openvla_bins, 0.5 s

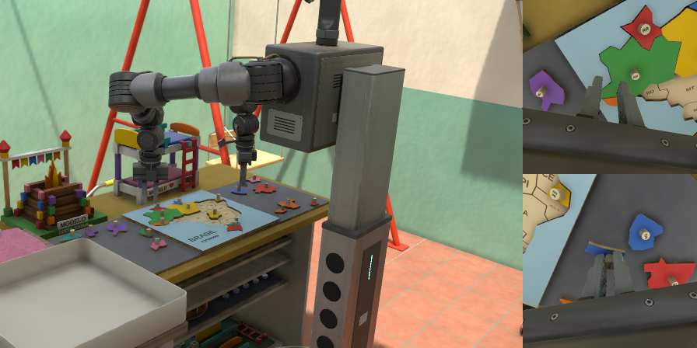R -69 21 2220, -6 95 31, -9 -32 94, 11. L -362 83 1970, -7 95 31, 97 -1 23, 21. Base. Camera 798, 7 -95 -31

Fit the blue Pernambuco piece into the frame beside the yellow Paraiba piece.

86 144 83 126 170 142 0 68 145 74 128 132 129 49 128 128 128
